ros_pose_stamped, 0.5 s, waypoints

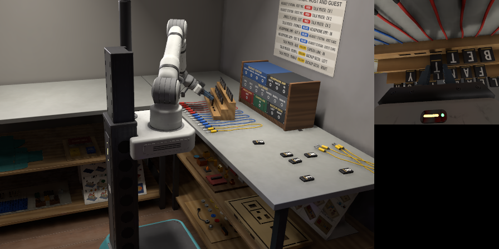R 500 445 79, 78 -24 -57, 29 96 0, 31. Base. Camera -491 -1542 796, 36 85 -38, 92 -38 3
pose: {position: {x: 0.5004, y: 0.4454, z: 0.0786}, orientation: {x: 0.131, y: 0.877, z: -0.068, w: 0.457}}
gripper: {position: 0.0307}
base: {forward: 0.0000, left: 0.0000, turn_left: 0.000}

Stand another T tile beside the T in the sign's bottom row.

pose: {position: {x: 0.5008, y: 0.4459, z: 0.0570}, orientation: {x: 0.131, y: 0.877, z: -0.068, w: 0.457}}
gripper: {position: 0.0218}
